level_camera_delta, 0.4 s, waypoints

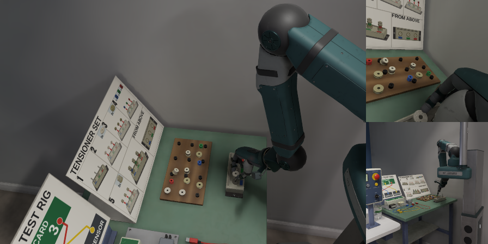R 122 875 546, -30 95 -11, -42 -3 91, 7, tips 15 32 124, 16 64 125, 7 44 65. Camera 1824, -5 75 66, 100 6 0

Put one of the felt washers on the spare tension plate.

R501505498500500500493t500504499i500497499m500500500
